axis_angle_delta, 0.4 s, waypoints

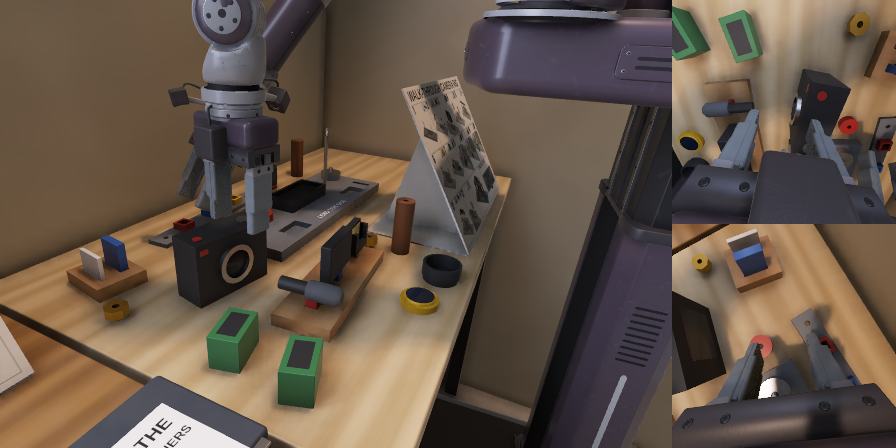R 527 204 88, 24 43 -87, 91 -41 6, 52. L 369 316 127, 1 0 -100, 96 -27 0, 58. Base. Camera 86 725 331, 32 -86 -40, -93 -37 5

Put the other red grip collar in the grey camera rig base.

right position: -3.2 3.6 -2.0; rotation: 0.55 0.25 -0.80 7.1
left position: -0.2 0.3 -0.1; rotation: 0.27 0.40 -0.88 0.9
base: 0.0 0.0 0.0
